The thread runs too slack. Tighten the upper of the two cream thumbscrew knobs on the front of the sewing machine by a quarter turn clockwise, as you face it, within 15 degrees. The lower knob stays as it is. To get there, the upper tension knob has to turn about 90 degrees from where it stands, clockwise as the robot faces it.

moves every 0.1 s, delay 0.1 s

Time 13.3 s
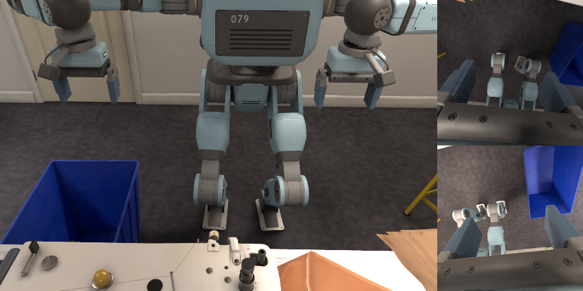C537 R437589404500600500400500502094e378556485 L569589399500600500400500502094e659555442

hold
L497502498498500500500
L491506495494500500500
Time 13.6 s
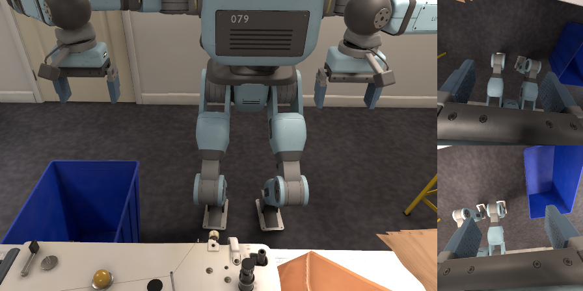C537 R437589404500600500400500502094e378556484 L569589399500600500400500502094e659555442

L483510492490500500500
L477513489487500500500
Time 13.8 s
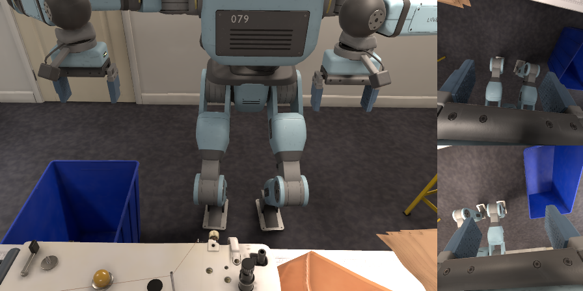C537 R437589404500600500400500502094e378556484 L566591398500600494400500502094e658555442

L473516488484500501500
L471518487483500501490
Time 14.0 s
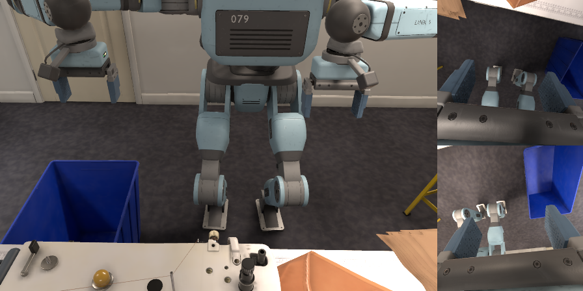C537 R437589404500600500400500502094e378556484 L561594395500599483400500502094e655556440

L471517486482500501500
L470517485482500500481e480500492
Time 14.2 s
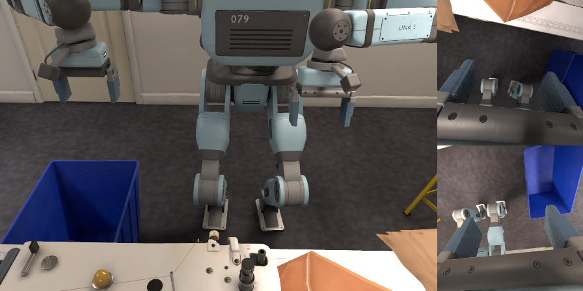C537 R437589404500600500400500502094e378556484 L554598392499595470400500502092e651557438

L470517485482500500500
L471516485482500501491
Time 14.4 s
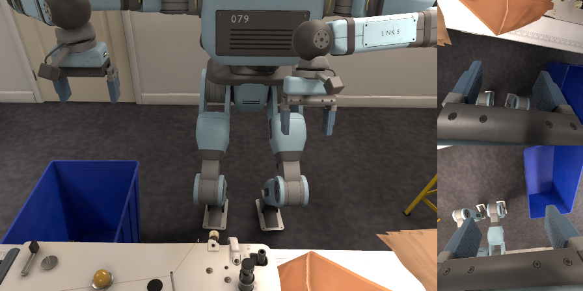C537 R437589404500600500400500502094e378556484 L548602389499590457400500502075e646557436

L471516485482500501500
L471516485481500500491
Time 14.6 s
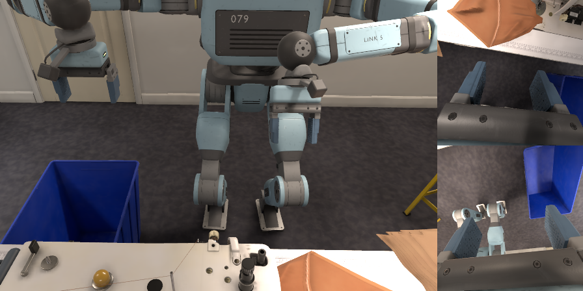C537 R437589404500600500400500502094e378556484 L541605386499584445400500502066e641559434

L471516484481500500500
L471515484482500501491e472508494
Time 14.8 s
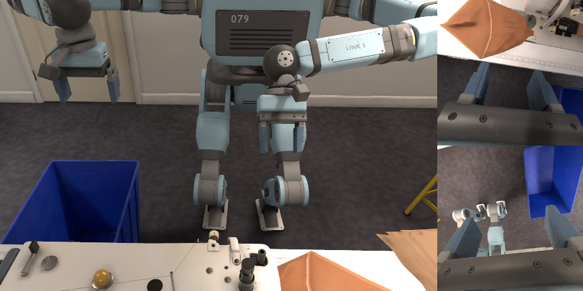C537 R437589404500600500400500502094e378556484 L535609382499575434400500502057e634561432

L472515484482500501500
L472515484482500500491
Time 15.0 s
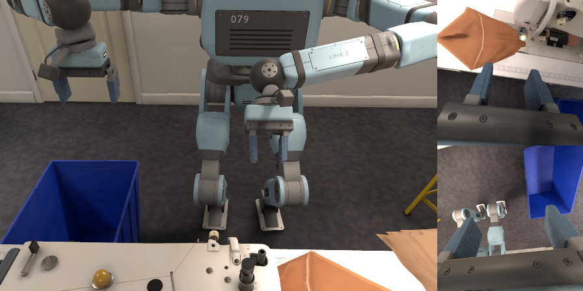C537 R437589404500600500400500502094e378556484 L530612379498568427400500502048e628563431

L472514483482500500500
L473514481482500501491
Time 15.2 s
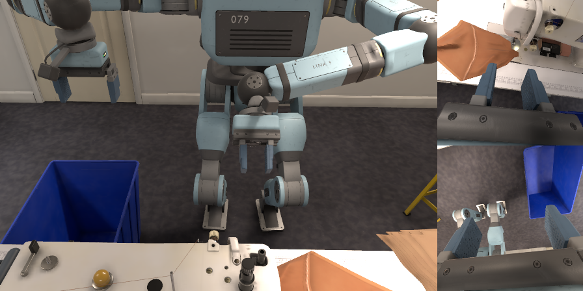C537 R437589404500600500400500502094e378556484 L524615376498558418400500502039e621566430

Re500499500 L474514480482500501500e466515499
L474513480482500500497e464513501
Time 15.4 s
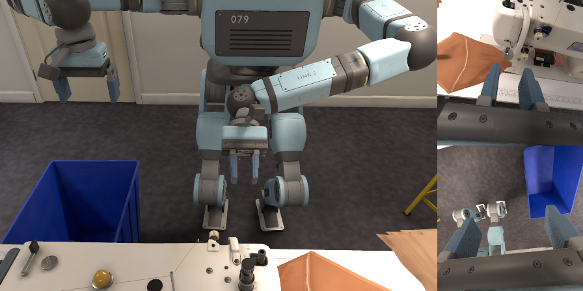C537 R437589404500600500400500502094e378556484 L516619371498543410400500502030e613570429

L475512478481500500500
L477512475481500500500
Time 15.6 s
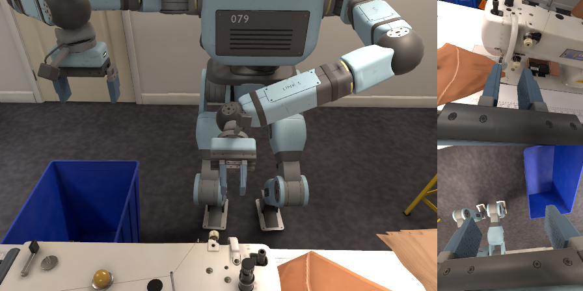C537 R437589404500600500400500502094e378555485 L510621366498530405400500502027e605573429

L482509474483500500500
L487505476486500501500e474513506
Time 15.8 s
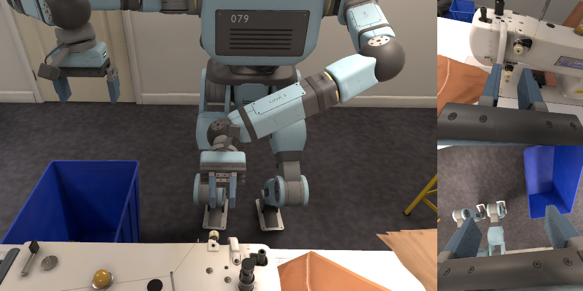C537 R437589404500600500400500502094e378555485 L505624360498516401400500502027e597578431

L492502480489500501500
L497500484491500500500
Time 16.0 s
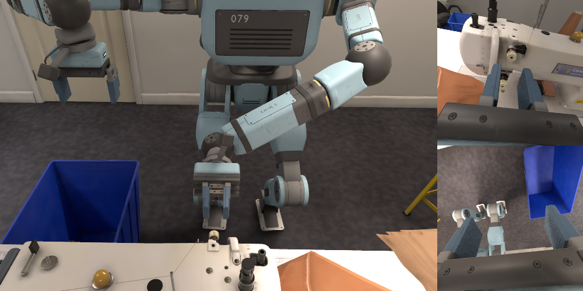C537 R437589404500600500400500502094e378555485 L503625356498507400400500502027e591581432

L500500490495500500500
L500501496
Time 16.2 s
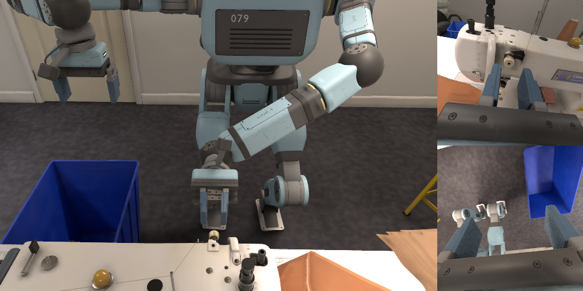C537 R437589404500600500400500502094e378555485 L502625352498501400400500502027e588583433

L500500499
hold
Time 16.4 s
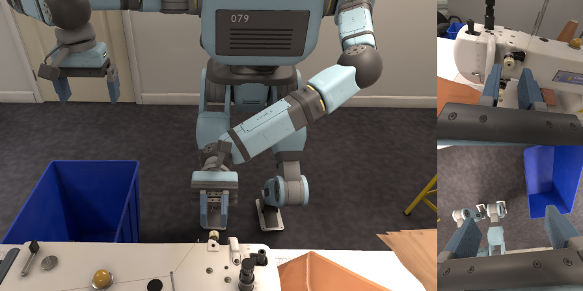C537 R437589404500600500400500502094e378555485 L502625352498500400400500502027e587583433

hold
L501500496
L501499489
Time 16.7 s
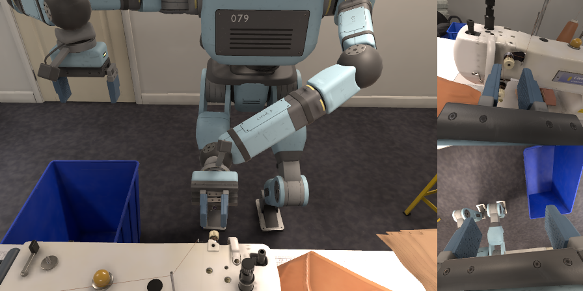C537 R437589404500600500400500502094e378555485 L502625352498500400400500502027e587583433

L500499485
L500500485
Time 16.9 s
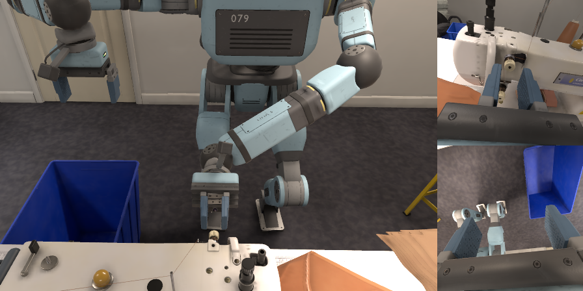C537 R437589404500600500400500502094e378555485 L502625350498500400400500502027e587584433

L500500487
L500500491e494499501
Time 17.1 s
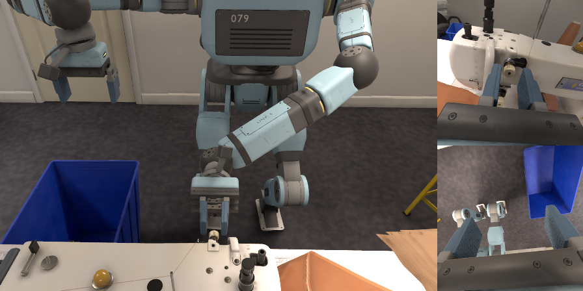C537 R437589404500600500400500502094e378555485 L502625346498500400400500502027e585585434

L500500495
hold
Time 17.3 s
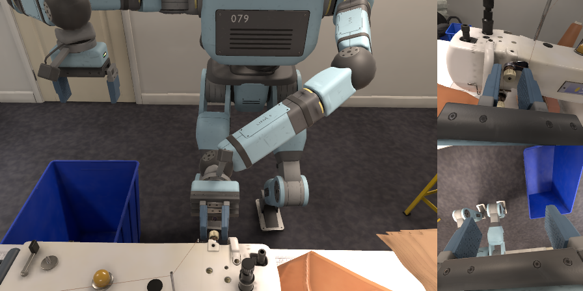C537 R437589404500600500400500502094e378555485 L502625344498500400400500502027e584585434

hold
L500500500500500500473
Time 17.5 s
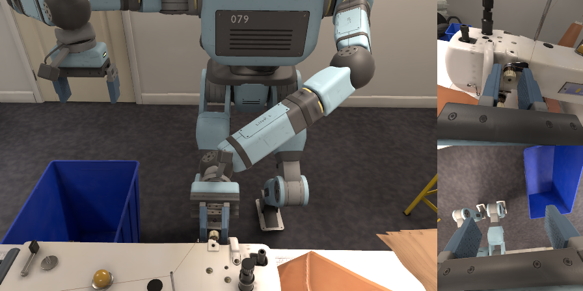C537 R437589404500600500400500502094e378556485 L502625344498500400400500502027e584585434

hold
hold
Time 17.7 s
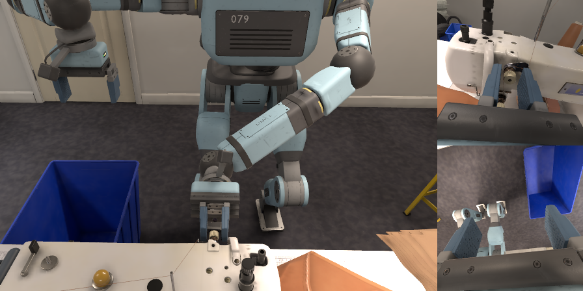C537 R437589404500600500400500502094e378556485 L502625344498500400400500502025e584585434

hold
L500500500500500498500
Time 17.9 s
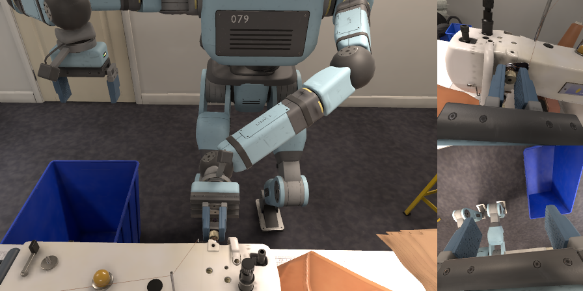C537 R437589404500600500400500502094e378556485 L502625344498500400400500502017e584585434

L500500500500500492500
L500500500499500483500
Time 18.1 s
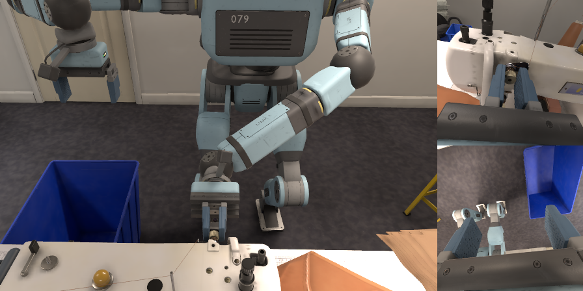C537 R437589404500600500400500502094e378556485 L502625344498500400400503502017e584584434

L500500500499500473500
L500500500499500465500e497495500
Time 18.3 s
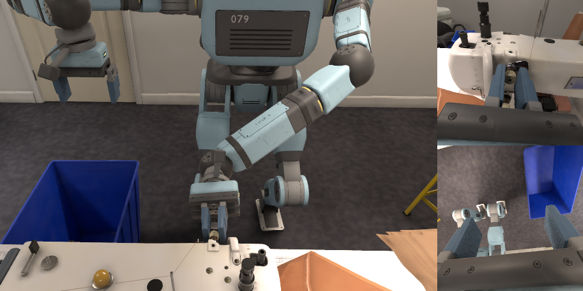C537 R437589404500600500400500502094e378556485 L502625344498500400402518502017e583584434

L500500500499500458500e500501500
L500500500499500454500e499501500
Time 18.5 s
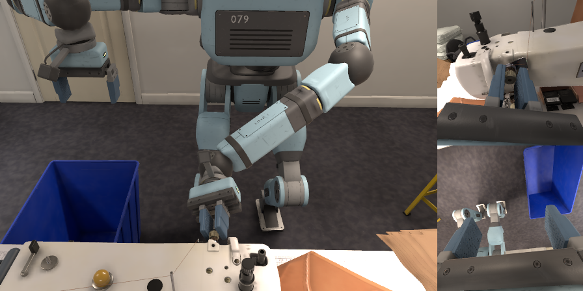C537 R437589404500600500400500502094e378556485 L502625344498500400411545502017e582582434

L500500500499500453500e498499500
L501500500499500453500e501499500
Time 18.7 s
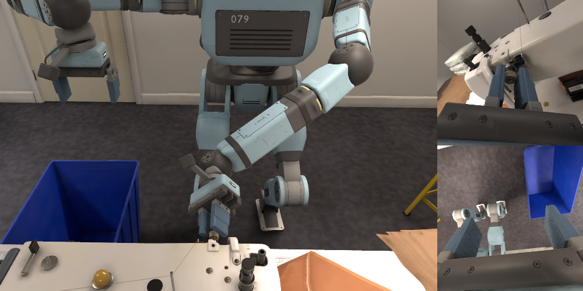C537 R437589404500600500400500502094e378556485 L502625344498500400432574502017e582583434

L501499500499500457500e501498500
L501499500499500463500e501500500
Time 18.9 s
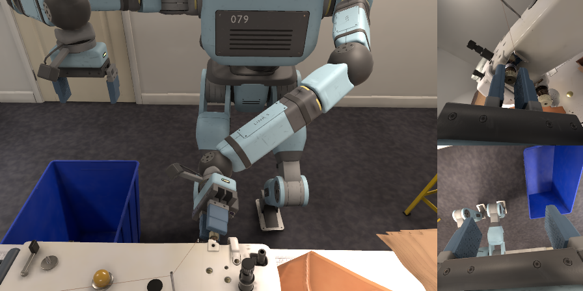C537 R437589404500600500400500502094e378556485 L502625344498500400462592501017e582582434

L501499500499500471500
L501499500500500480500e503500500
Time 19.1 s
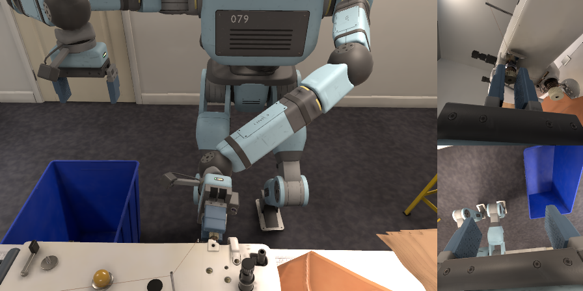C537 R437589404500600500400500502094e378555485 L502625344498500400487599500017e582583434

L501498500500500490500
L501498500500500497500
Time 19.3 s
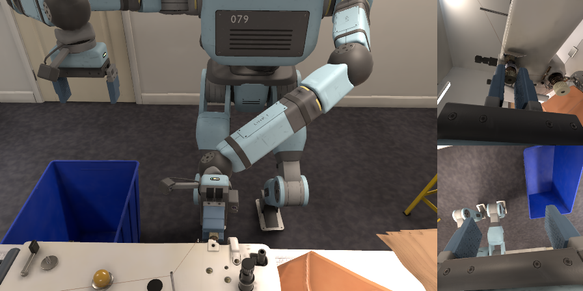C537 R437589404500600500400500502094e378556485 L502625344498500400499600500017e582583434

hold
hold
L501498500500500500510
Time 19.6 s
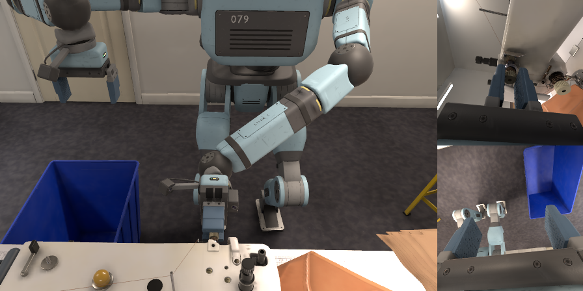C537 R437589404500600500400500502094e378556485 L502625344498500400500600500017e582583434

L501498500500500500509
hold
hold
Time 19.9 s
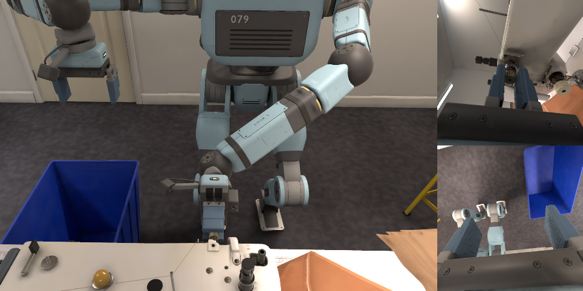C537 R437589404500600500400500502094e378556485 L502625344498500400500600500017e582583434

L500501502
L500501508
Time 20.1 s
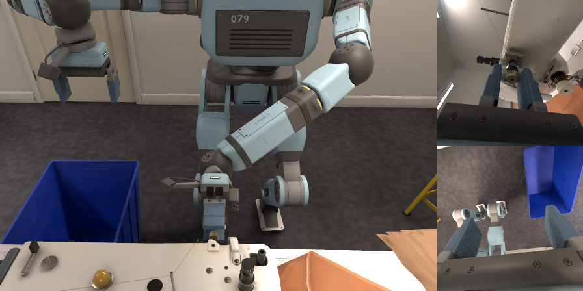C537 R437589405500600500400500502094e378556485 L502624344498500400500600500026e582583434

L500500515500500500524
L500500525
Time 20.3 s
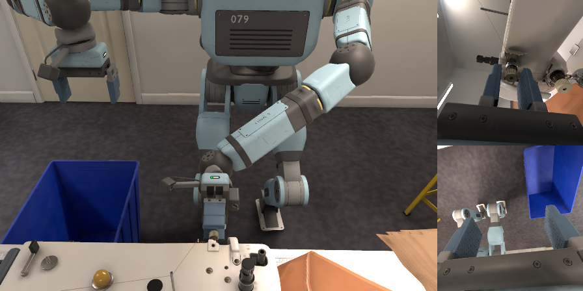C537 R437589404500600500400500502094e378556485 L502625345498500400500600500026e583582434

L500500533500500500540
L501500538500500500525e511492496
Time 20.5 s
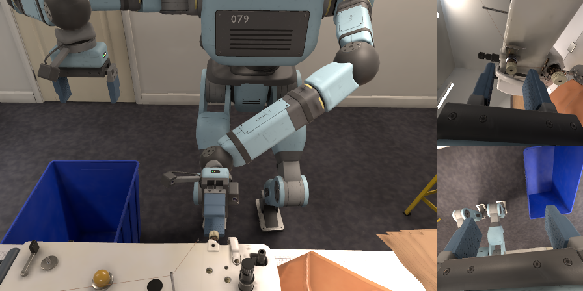C537 R437589404500600500400500502094e378556485 L502625350498500400500600500050e586581433

L501500537500500500523e509491497
L500500530
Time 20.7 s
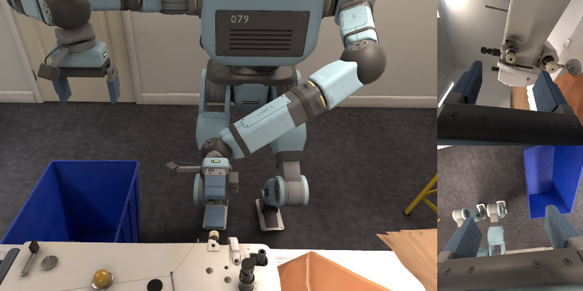C537 R437589404500600500400500502094e378556485 L502625359498500400500600500075e589580432

L500500521
L500500511
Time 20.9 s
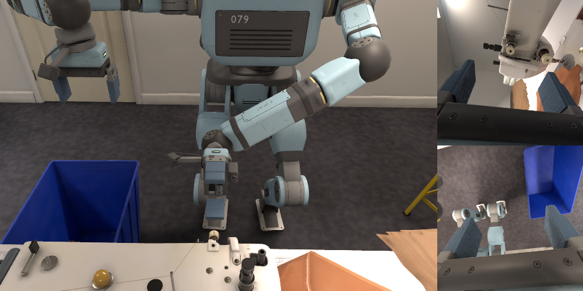C537 R437589404500600500400500502094e378556485 L503625366498500400500600500094e590578432

hold
hold
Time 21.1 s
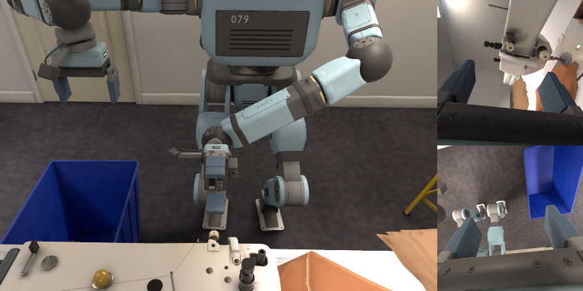C537 R437589404500600500400500502094e378556485 L503625369498500400500600500094e591578432

hold
L500500500
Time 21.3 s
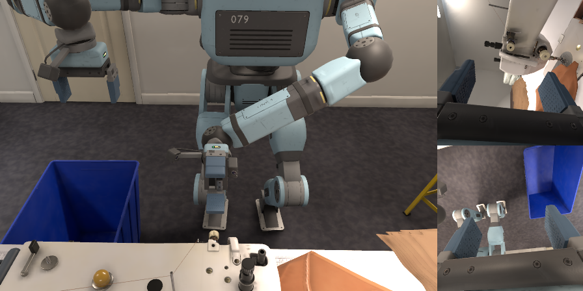C537 R437589404500600500400500502094e378556485 L503625369498500400500600500094e591578432

hold
hold
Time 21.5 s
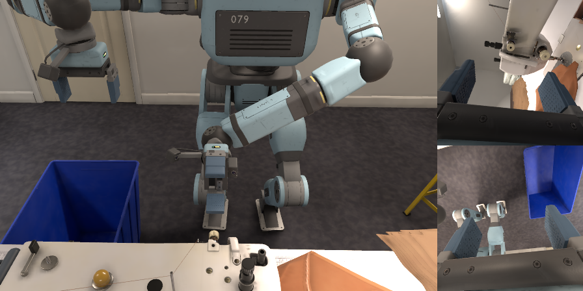C537 R437589404500600500400500502094e378556485 L503625369498500400500600500094e591578432

hold
hold
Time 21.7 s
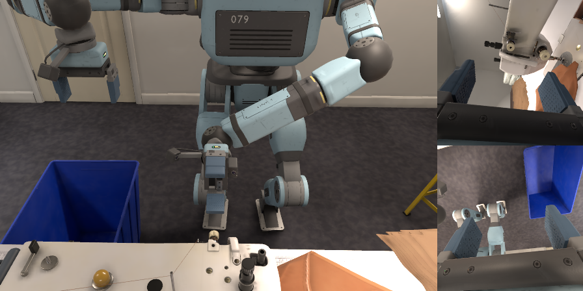C537 R437589404500600500400500502094e378556485 L503625369498500400500600500094e591578432

hold
hold
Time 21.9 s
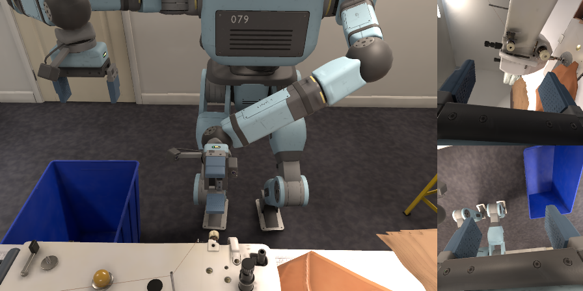C537 R437589404500600500400500502094e378556485 L503625369498500400500600500094e591578432

done
